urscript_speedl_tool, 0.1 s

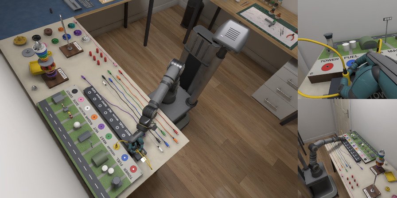R 64 950 276, 25 59 -77, -95 0 -31, 0, tips 17 31 90, 16 49 92, 6 38 52. Base. Camera 987, 11 84 53, 99 -13 0

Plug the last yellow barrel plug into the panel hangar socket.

speedl(in_tool([-0.009, 0.014, -0.001, 0.00, 0.00, 0.00]), a=5)
rq_move(255)
set_thumb([0.000, 0.000, 0.000])
set_index([0.000, 0.000, 0.000])
set_middle([0.000, 0.000, 0.000])
set_base([0.000, 0.000, 0.00])
